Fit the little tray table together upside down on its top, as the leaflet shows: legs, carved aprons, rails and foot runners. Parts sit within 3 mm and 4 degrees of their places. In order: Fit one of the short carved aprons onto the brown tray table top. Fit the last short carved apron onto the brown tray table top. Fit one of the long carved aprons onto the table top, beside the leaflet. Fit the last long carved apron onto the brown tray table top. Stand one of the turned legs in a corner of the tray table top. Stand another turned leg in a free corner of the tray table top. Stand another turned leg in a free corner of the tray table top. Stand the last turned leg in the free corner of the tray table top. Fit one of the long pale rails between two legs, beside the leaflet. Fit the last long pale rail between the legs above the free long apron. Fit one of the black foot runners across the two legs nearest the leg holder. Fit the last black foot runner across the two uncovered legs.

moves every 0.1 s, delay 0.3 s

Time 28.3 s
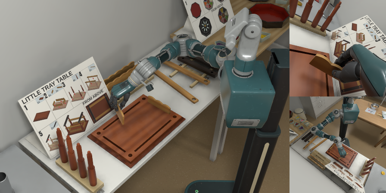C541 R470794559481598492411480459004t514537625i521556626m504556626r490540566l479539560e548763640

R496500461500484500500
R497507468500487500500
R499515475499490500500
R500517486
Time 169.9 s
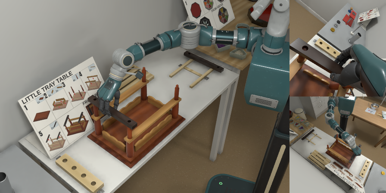C541 R466768530502600497437499422025t516527625i521568627m504567626r490540566l479539560e549718594

hold
hold
R501502500t497488500i500506500m500505500
Rt497487500i499505500m500504499
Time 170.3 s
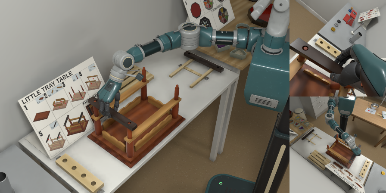C541 R466770530502600497437499422025t516527625i521568627m504567626r490540566l479539560e549720594

Rt497485500i499505500m501504499
Rt498488499i500505500m500505500
Rt499498499i501504499m500506500
Rt499503499i501504499m500506500
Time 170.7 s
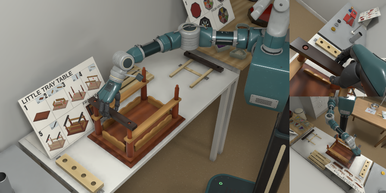C541 R466771530502600497437499422036t514520625i520571627m504570626r490540566l479539560e549720594

Rt500505500
hold
Rt500502500
hold
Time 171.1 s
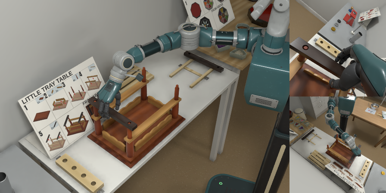C541 R466771530502600497437499422048t512513624i521577626m504577625r490540566l479539560e549720594

hold
R501490499t502497500i503503500m502502500
R502479500
R505470504
R509469510t501499500e503479514
R516477520m500501500
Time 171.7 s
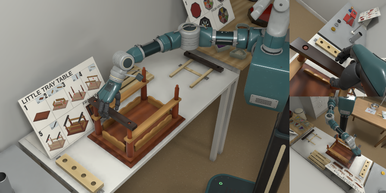C541 R466770530502600497437499422048t513516624i521578626m505578625r490540566l479539560e549720594

R523488529
R530497539
R534499544
R536499547e528496554
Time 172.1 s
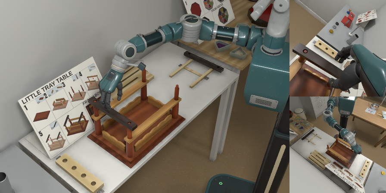C541 R469759534501600497437499422052t515513624i524581626m506580625r490540566l479539560e551712601

R537499547500501500500e530496550
R537500546e533499547
R537501546501500499500e537501544
R536500546e537503539
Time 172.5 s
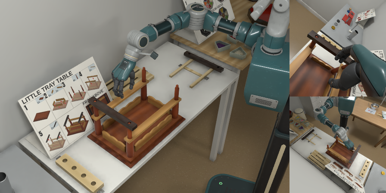C541 R481758549501600497437498422052t515513624i524581626m506581625r490540566l479539560e560710623

R536500546501500499500e541502537
R536500546e543502534
R536500547
R536500547
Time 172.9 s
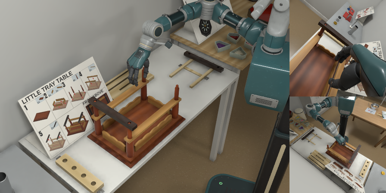C541 R496758569501600497436498423052t515513624i524581626m506581625r490540566l479539560e576710642

R536500546
R536500546501500500500e549505521
R536500546e551503518
R536499546e550503514
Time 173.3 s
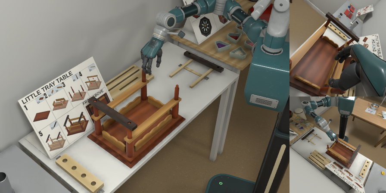C541 R512758591501600497436499423052t515513624i524581626m506581625r490540566l479539560e595711655

R536500546
R536500546501501499500
R536500547
R536499546
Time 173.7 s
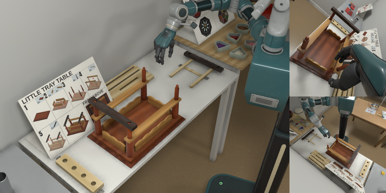C541 R527758610500600498436499423052t515513624i524581626m506581625r490540566l479539560e616713663

R536499546500500500500
R536499546
R536500546501500500500
R536501546
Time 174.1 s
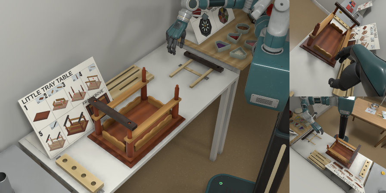C541 R540758627501600499435499424052t515513624i524581626m506581625r490540566l479539560e635716664

R536502546
R536506546501501499500
R535511545
R534517543
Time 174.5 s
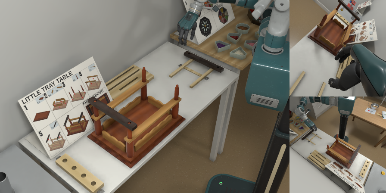C541 R555758647500600499435499424052t515513624i524581626m506581625r490540566l479539560e651717663

R533523541501500500500
R530532537
R527539533
R522545527
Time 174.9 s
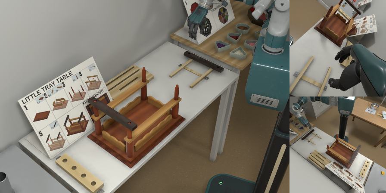C541 R571763668500600499434499424052t515513624i524581626m506581625r490540566l479539560e660717660

R518549522
R514553516
R510553510
R506548505
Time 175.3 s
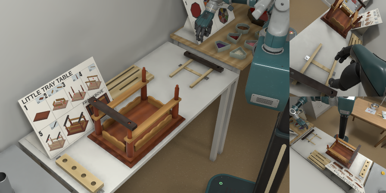C541 R582778682500600499434499424052t515513624i524581626m506581625r490540566l479539560e662718659

R504540502
R502529500
R501520499e490503503
R500510499e492500502
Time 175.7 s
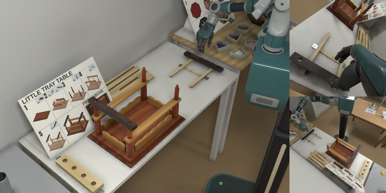C541 R586800688500600499434499424052t515513624i524581626m506581625r490540566l479539560e657720661

R500502499501500500500
hold
R501499498
hold
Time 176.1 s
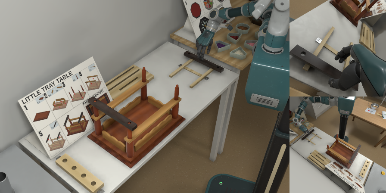C541 R587809688500600499434499425052t515513624i524581626m506581625r490540566l479539560e653722662

hold
R500499498
hold
R500499498
R500499498
hold
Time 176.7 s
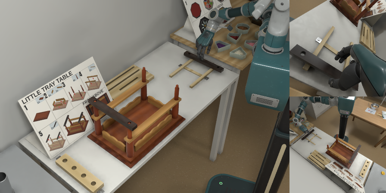C541 R587810688500600500434500425052t515513624i524581626m506581625r490540566l479539560e653722662

hold
R499505498t500502500i500499500m500499500
R498511497t500507499i500497499m500497499r500500499l500500499
R499516497t500502500i500498500m500498500r501500500l501500500
R500517498t500504500i500497500m500497500
R501515499t501511499i500494500m500494500r500501498l500500498
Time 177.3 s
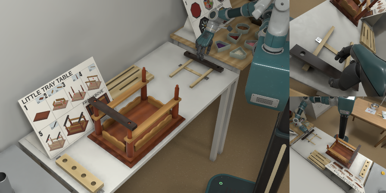C541 R586810688500600500434500425052t515513624i524581626m506580625r490540566l479539560e653722662

R501513498t500499500i500499500m500499500r499500500l499500500
R501507499r500500501l500500501
hold
Rl501500500
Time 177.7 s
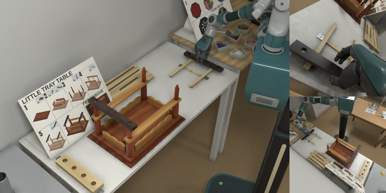C541 R586818688500600500434500425037t516523624i524575625m506575625r490540565l479539558e649724663

hold
Rt501507500i497495500m498495500
Rt501511500i498496500m497496501
Rt501511500i499496500m498496501
Rt501507500i500496500m499495500
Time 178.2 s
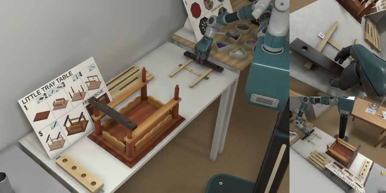C541 R586819688500600500434500425045t515517624i524577625m506577625r490540566l479539560e648725663

Rt501504500i500496500m500494499
Rt501505500i499495500m500494499
Rt501506500m501494500
Rt500508499i499496500
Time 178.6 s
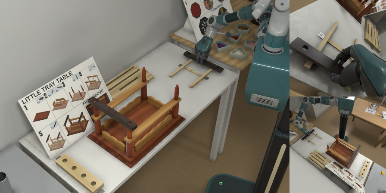C541 R586819688500600500434500425028t516527624i522571626m504571626r490540566l479539559e648725663

Rt500509498i500496500
Rt500507498m500496499
Rt499506499i500496500
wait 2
R501491498
R500481499
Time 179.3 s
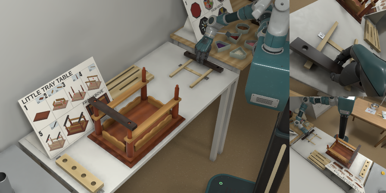C541 R586819688500600500434500425026t516528625i521569627m504569627r490540566l479539559e648725663

R500467498
R500458497
R499450496
R497447495
R494445491
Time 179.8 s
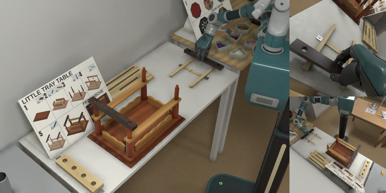C541 R586812688500600500434500424026t516527625i521568627m504569627r490540566l479539559e652723662

R491446487
R488448481
R485451477
R481456471
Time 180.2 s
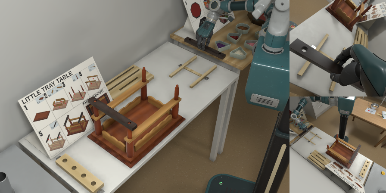C541 R585791686500600500434500425026t516527625i521568627m504568627r490540566l479539559e660719660

R478461466
R474468461
R472474457499500501500
R470481455
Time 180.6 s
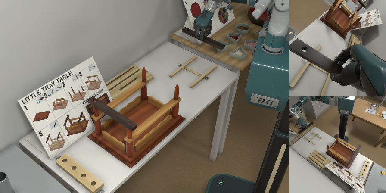C541 R579772677500600501434501424026t516527625i521568627m504568627r490540566l479539559e663717659

R470486454
R470492453
R469495452
R469498452
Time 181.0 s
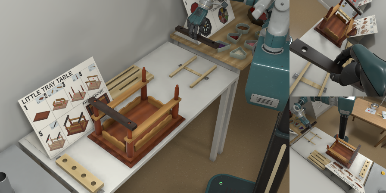C541 R567761661500600500434500425026t516527625i521568627m504568627r490540566l479539559e659717660

R469499452
R469499452
R469499452
R470499452
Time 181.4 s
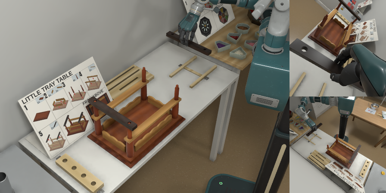C541 R554758642500600500434500424026t516527625i521568627m504568627r490540566l479539559e648718663

R470499452
R469499453
R469499453
R470499453
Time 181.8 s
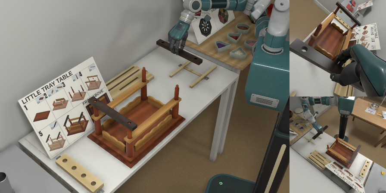C541 R541758623500600500434500425026t516527625i521568627m504568627r490540566l479539559e632719665

R471499454
R475499460
R480499467
R486500477
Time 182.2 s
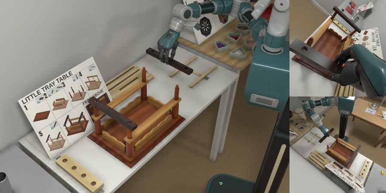C541 R529758607500600500434500425026t516527625i521568627m504568627r490540566l479539559e613720662

R492501485
R497501492
hold
hold
